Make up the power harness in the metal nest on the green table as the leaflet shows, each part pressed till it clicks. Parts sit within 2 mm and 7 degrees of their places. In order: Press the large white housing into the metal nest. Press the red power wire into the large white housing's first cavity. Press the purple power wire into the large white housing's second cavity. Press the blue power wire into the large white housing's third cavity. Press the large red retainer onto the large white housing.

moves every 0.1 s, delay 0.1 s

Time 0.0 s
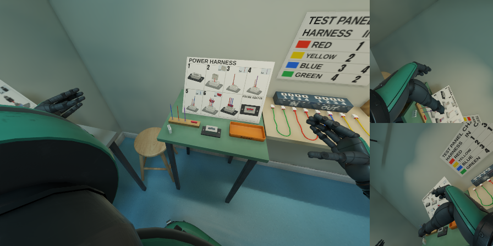C546 R587573308411489545546475585096t515488623i521606624m504606625r487607622l472604602e613571185 L414561343584488553550480416096t515512623i521394624m504394625r487393622l472396602e420583221 E533542

hold
R500496500 L500497500e505504504
R500488500e502485501 L500489499e511507509
R500479500e503474501 L500480499e514504513
R500476499e503470501 L500476499e513498513
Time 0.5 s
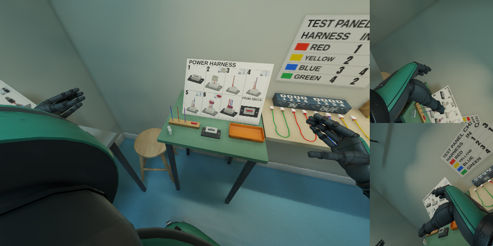C546 R588572309411489545546475585096t515488623i521606624m504606625r487607622l472604602e614569186 L414561344584487553550480416096t515512623i521394624m504394625r487393622l472396602e424588225 E533542

R500478499e501472501 L500478500e511494512
R500484500e500476502 L500483501e511493511
Re500485502 L500491501e510498510
Le506502506
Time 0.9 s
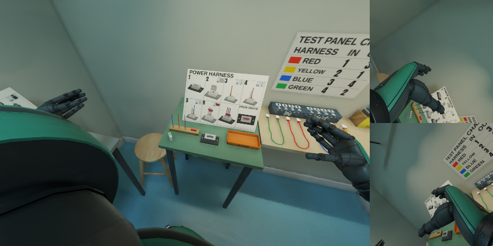C545 R590574312411489545546474585096t515488623i521606624m504606625r487607622l472604602e616568189 L416562346584488553550480416096t515512623i521394624m504394625r487393622l472396602e430595232 E533542

hold
hold
L500499500
hold
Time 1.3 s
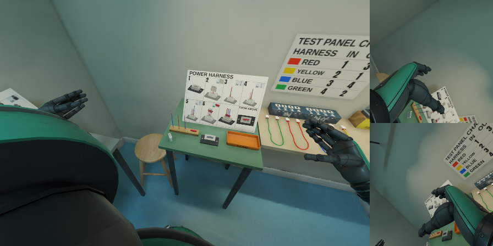C545 R589574312411489545546475585096t515488623i521606624m504606625r487607622l472604602e616568189 L416562346584488553550480416096t515512623i521394624m504394625r487393622l472396602e430595233 E533542

B500501505
B501504514
B503509527
B504513539
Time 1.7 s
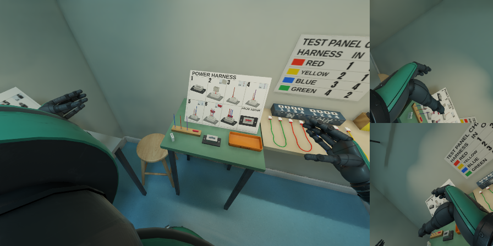C544 R589574312411488545546475585096t515488623i521606624m504606625r487607622l472604602e616568190 L416562346584488553550480416096t515512623i521394624m504394625r487393622l472396602e430595233 E533542

B505516550
B506519560
B507522569
B507524576
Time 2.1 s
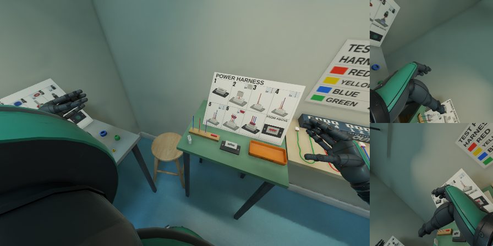C545 R589574312411489545546475585096t515488623i521606624m504606625r487607622l472604602e616568189 L416562346584488553550480416096t515512623i521394624m504394625r487393622l472396602e430595233 E533542

B507525580
B507526582
B507527582
B507526581
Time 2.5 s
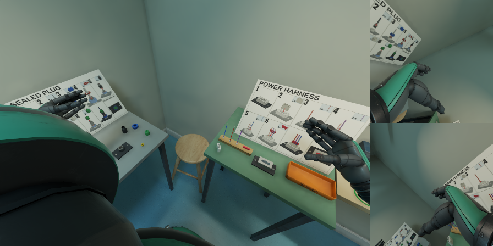C545 R589574312411489545546475585096t515488623i521606624m504606625r487607622l472604602e616568189 L416562346584488553550480416096t515512623i521394624m504394625r487393622l472396602e430595233 E533542

B507525577
B506523571
B506520563
B505517554
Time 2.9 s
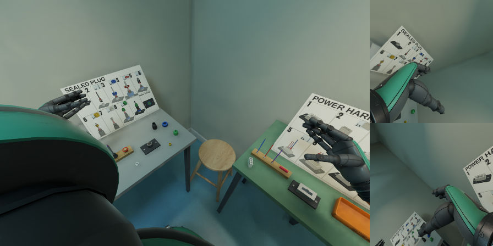C545 R589574311411489545546475585096t515488623i521606624m504606625r487607622l472604602e616568189 L416562346584488553550480416096t515512623i521394624m504394625r487393622l472396602e430595232 E533542

B504514544
B503510532
B502506519
hold
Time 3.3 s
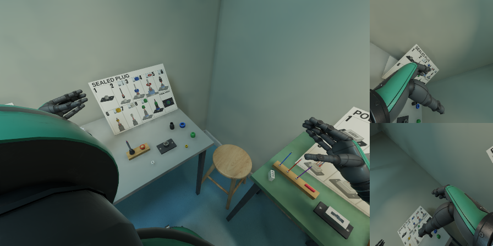C545 R590574311411489545546475585096t515488623i521606624m504606625r487607622l472604602e617568189 L416562346584488553550480416096t515512623i521394624m504394625r487393622l472396602e431595232 E533542

hold
hold
hold
hold
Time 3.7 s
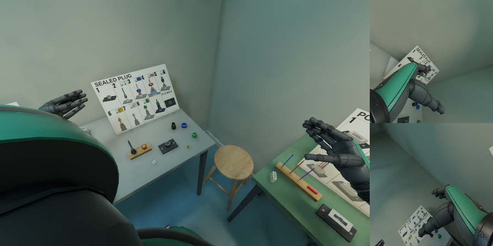C545 R589574312411489545546475585096t515488623i521606624m504606625r487607622l472604602e616568189 L416562346584488553550480416096t515512623i521394624m504394625r487393622l472396602e430595233 E533542

hold
E488501
E463502
E429504
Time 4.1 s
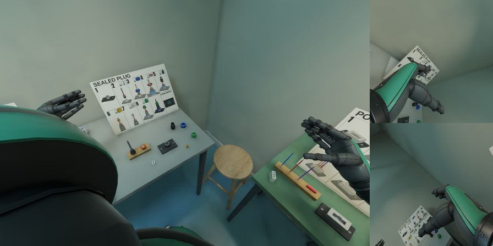C545 R586574315410489541543475587096t515488623i521606624m504606625r487607622l472604602e618568194 L411562343582488556553480418096t515512623i521394624m504394625r487393622l472396602e430595230 E530542

E395505
E369507
E355507
E354508
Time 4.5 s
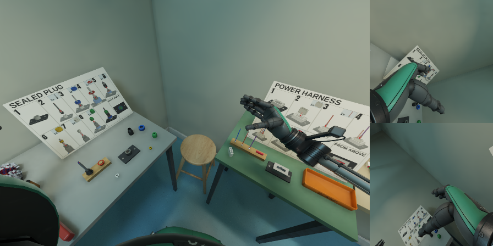C547 R538573343401489495498475597096t515488623i521606624m504606625r487607622l472604602e622567250 L370562287547488587585480451096t515512623i521394624m504394625r487393622l472396602e439594196 E503544

E366507
E391506
E426504
hold
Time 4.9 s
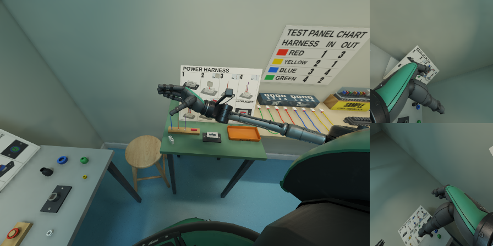C548 R481573345415489448452475584096t515488623i521606624m504606625r487607622l472604602e599567303 L360561217500488599598480498096t515512623i521394624m504394625r487393622l472396602e464594169 E474545

hold
hold
hold
hold
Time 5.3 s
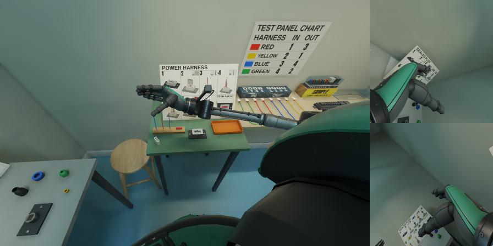C548 R474573344418489443447475581096t515488623i521606624m504606625r487607622l472604602e594567309 L361561208494488599598480504096t515512623i521394624m504394625r487393622l472396602e468594166 E471545

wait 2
Rm500498500
Ri498500500m500481499r500489501l500498501
Ri496500500m500456485r500458494l502476507
Ri495500500m502446462r502437467l506446496
Rm502460457r503451448l507440468
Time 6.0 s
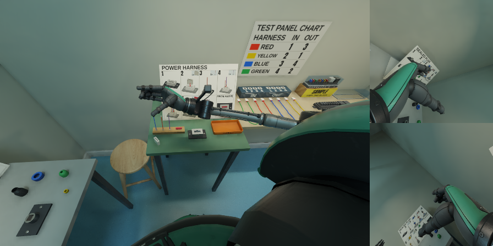C548 R474573344418489443447475581080t515488623i517606624m504560608r488561612l474575609e594567309 L361561208494488599598480504096t515512623i521394624m504394625r487393622l472396602e468594166 E471545

Ri498500500m502484470l505463455
Rl501490466
Rm500499494l500500486
Rm500500496r500500498l500502495
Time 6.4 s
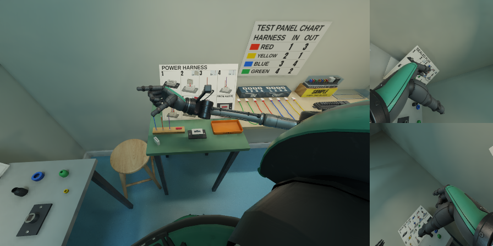C548 R474573344418489443447475581072t515488623i515605624m506544577r490540571l478538563e594567309 L361561208494488599598480504096t515512623i521394624m504394625r487393622l472396602e468594166 E471545

Rm500500497r500501496l500501497
R498500502500501499500
R495500504501504498500r500500498
R492499506501506496500r500500499
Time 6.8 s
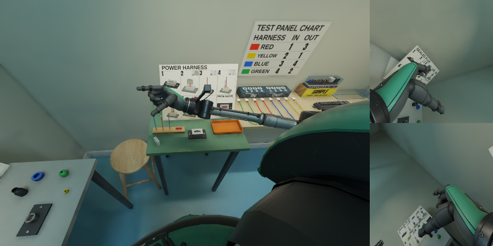C548 R473573345417490445449475582072t515488623i515606624m506544575r490540567l478539560e594567309 L361561208494488599598480504096t515512623i521394624m504394625r487393622l472396602e467594166 E471545

R490499509501508494500
R488499512501511493500
R488500514502513491500
R488501514502514489500
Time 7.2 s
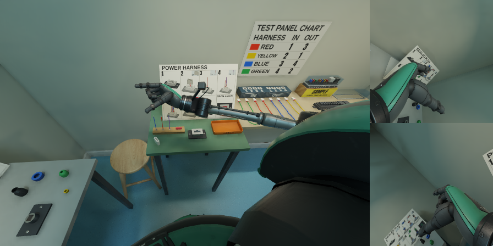C548 R468573350410499457459478588072t515488623i515606624m506544575r490540566l478539560e594568309 L361561208494488599598480504096t515512623i521394624m504394625r487393622l472396602e468594166 E471545

R490501515501515487500
R492503515501516485500
R496503515501516484500
R500504514500516482500e497506498
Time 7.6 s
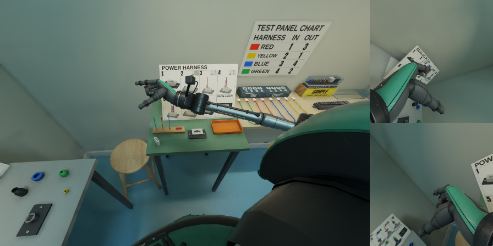C548 R465575357404519478475483595072t515488623i515606624m506544575r490540566l478539560e593570308 L361561208494488599598480504096t515512623i521394624m504394625r487393622l472396602e468594166 E471545

R504506511499515481500e497506498
R508507508499514479500e497506498
R513507505499513479500e497506498
R518508502498512478500e497506497
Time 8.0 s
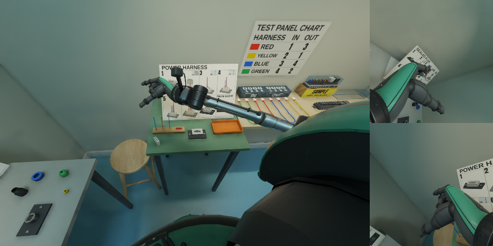C548 R468578361411545496490489599072t515488623i515606624m506544575r490540566l478539560e592572307 L361561208494488599598480504096t515512623i521394624m504394625r487393622l472396602e468594166 E471545

R521509498497511478500e497505497
R523507495497510479500e497504498
R525507493496508480500e498505498
R526506492496507481500e498505499
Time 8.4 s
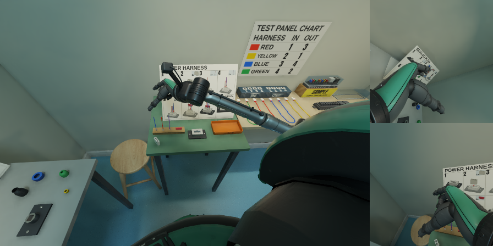C548 R478582360427568505502494600072t515488623i515606624m506544575r490540566l478539560e591574306 L361561208494488599598480504096t515512623i521394624m504394625r487393622l472396602e468594166 E471545

R525504491496506483500e497504499
R522503490496505485500e497503499
R519503490496503487500e498502499
R516502492497503490500e498502499
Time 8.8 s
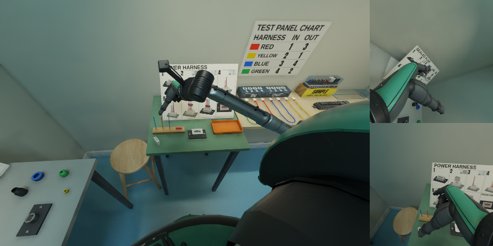C548 R488584356444582506508498600072t515488623i515606624m506544575r490540566l478539560e590575305 L361561208494488599598480504096t515512623i521394624m504394625r487393622l472396602e468594166 E471545

R512502494498502492500e499502500
R507501497499501495500e499501500
R503500499
hold
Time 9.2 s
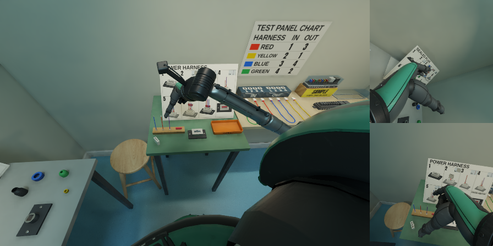C548 R492585355450587506510500599072t515488623i515606624m506544575r490540566l478539560e590576305 L361561208494488599598480504096t515512623i521394624m504394625r487393622l472396602e468594166 E471545

hold
R497506498500503500500t500502501i500498501
R494513496501508501500t500507502i500493502
R489523492501513501500t500512501i500488501
R486531490502517501500t500513500i500489500
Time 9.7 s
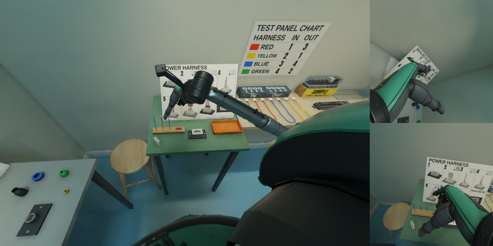C548 R490589354450586510517499598065t515492624i515599626m506544575r490540566l478539560e586580304 L361561208494488599598480504096t515512623i521394624m504394625r487393622l472396602e467594166 E471545

R484535488502520501500t500509500i500492499
R484536488503520501500i500491500
R484536488503520501500i499488500
R484536488503520501500t500502498i500488500e466521487
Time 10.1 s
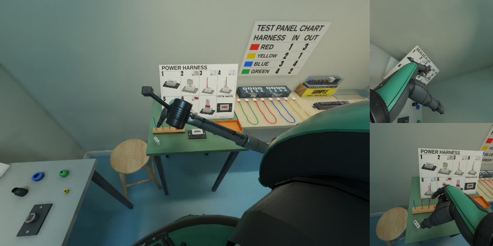C548 R484603350453585525543497590046t515504626i515586626m506544575r490540566l478539560e574591298 L361561208494488599598480504096t515512623i521394624m504394625r487393622l472396602e468594166 E471545

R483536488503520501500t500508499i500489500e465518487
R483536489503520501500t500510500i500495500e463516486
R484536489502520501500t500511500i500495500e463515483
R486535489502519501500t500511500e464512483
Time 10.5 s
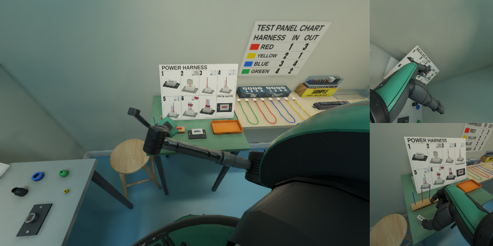C548 R478618346461583540567495574032t515512624i515574626m506544574r490540566l478539560e560598292 L361561208494488599598480504096t515512623i521394624m504394625r487393622l472396602e468594166 E471545

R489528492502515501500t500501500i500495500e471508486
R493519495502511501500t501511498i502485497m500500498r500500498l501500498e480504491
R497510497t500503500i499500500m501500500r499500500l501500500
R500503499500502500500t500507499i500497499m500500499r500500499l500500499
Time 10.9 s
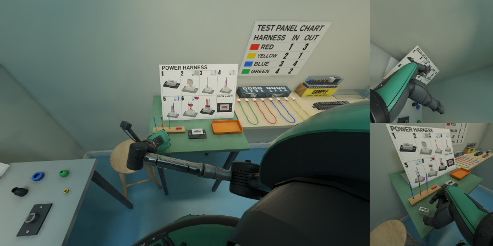C548 R474628343469581550580494559016t516522624i516564624m506544573r490540565l479539559e551600288 L361561208494488599598480504096t515512623i521394624m504394625r487393622l472396602e468594166 E471545

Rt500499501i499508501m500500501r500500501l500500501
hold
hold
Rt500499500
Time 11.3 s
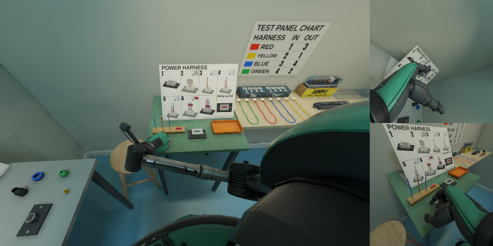C548 R474628343469581550581494559019t515523624i515571625m506544574r490540566l479539560e551600288 L361561208494488599598480504096t515512623i521394624m504394625r487393622l472396602e467594166 E471545

hold
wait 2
R506499501
R513497501
R523497501501500499500
